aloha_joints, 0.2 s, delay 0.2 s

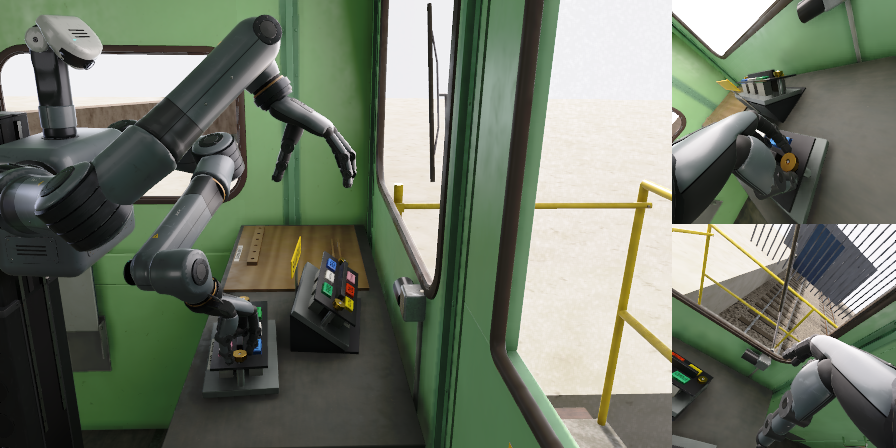R joints 80 65 -35 95 -108 99 -139, 562 -153 413, 0 0 -100, 100 0 0, 96, tips 17 -13 122, 29 106 123, 6 107 125, -18 107 121. L joints 101 -5 -93 80 88 -105 165, 427 -177 85, 0 1 -100, -47 -88 -1, 14, tips 16 -24 123, 25 -67 124, 6 -44 65, -13 -41 58. Torso joints 671. Base. Camera 655 -1095 639, -5 95 -31, 100 6 1
[1.757, -0.090, -1.617, 1.390, 1.532, -1.828, 2.873, 0.15, 0.016, -0.024, 0.123, 0.025, -0.067, 0.124, 0.006, -0.044, 0.065, -0.013, -0.041, 0.058, 1.402, 1.134, -0.611, 1.656, -1.877, 1.734, -2.428, 1.00, 0.017, -0.013, 0.122, 0.029, 0.106, 0.123, 0.006, 0.107, 0.125, -0.018, 0.107, 0.121, 0.671, 0.000, 0.000, 0.000]

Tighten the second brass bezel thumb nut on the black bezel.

[1.757, -0.090, -1.619, 1.390, 1.529, -1.825, 2.867, 0.10, 0.017, -0.028, 0.123, 0.025, -0.064, 0.124, 0.006, -0.043, 0.074, -0.013, -0.041, 0.066, 1.402, 1.133, -0.611, 1.656, -1.877, 1.734, -2.427, 1.00, 0.017, -0.013, 0.122, 0.029, 0.106, 0.124, 0.006, 0.107, 0.125, -0.018, 0.107, 0.121, 0.671, 0.000, 0.000, 0.000]
